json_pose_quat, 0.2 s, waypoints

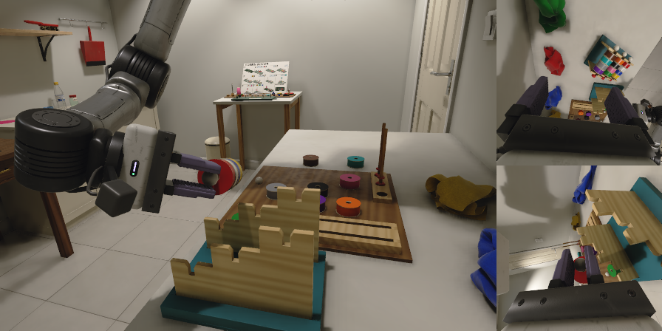R 332 -167 207, -50 80 -35, 35 -18 -92, 20. L 607 135 401, 0 0 -100, 0 -100 0, 94. Base. Camera 654 6 356, -88 -31 -35, -32 95 -6
{"right": {"position": [0.332, -0.167, 0.207], "rotation": [0.564, -0.761, -0.305, 0.100], "gripper": 0.020}, "left": {"position": [0.607, 0.135, 0.401], "rotation": [0.000, -1.000, 0.000, 0.000], "gripper": 0.094}, "base": [0.000, 0.000, 0.000]}

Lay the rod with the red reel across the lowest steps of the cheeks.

{"right": {"position": [0.360, -0.185, 0.175], "rotation": [0.574, -0.772, -0.236, 0.138], "gripper": 0.000}, "left": {"position": [0.606, 0.135, 0.402]}}
